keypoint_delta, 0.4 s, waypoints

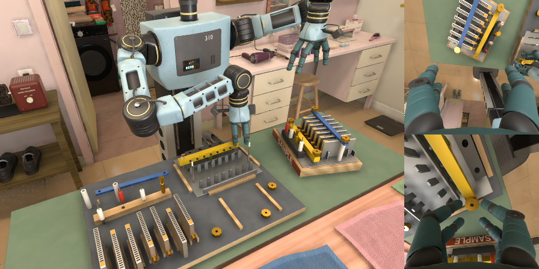R 115 533 769, 8 100 0, 2 0 100, 30, tips 19 -23 131, 19 24 131, -19 22 131, -19 -22 130. L 343 315 875, 0 100 0, -85 0 -53, 112, tips 19 66 131, 19 -66 131, -19 -66 131, -19 66 131. Base. Camera 607, -2 56 83, 100 3 0

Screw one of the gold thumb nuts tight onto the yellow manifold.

R497500506531500543453500493t500500500i500499500m500501500r500499500 L500500500500500500500500500 B500500500
